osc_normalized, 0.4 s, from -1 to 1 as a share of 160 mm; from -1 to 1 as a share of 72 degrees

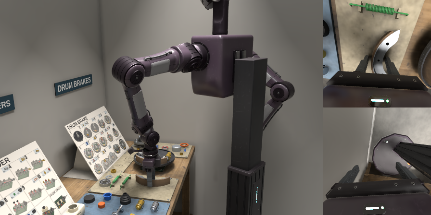R 26 -233 727, 0 -1 -100, -71 71 -1, 110. L 166 357 879, 0 0 -100, 53 -85 0, 49. Base. Camera -675 1167 1502, 67 -70 -24, -73 -68 -2

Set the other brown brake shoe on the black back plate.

[0.000, 0.000, 0.000, 0.000, 0.000, 0.000, -1.00, 0.003, 0.000, 0.002, 0.000, 0.000, 0.000, 0.59, 0.000, 0.000, 0.000]
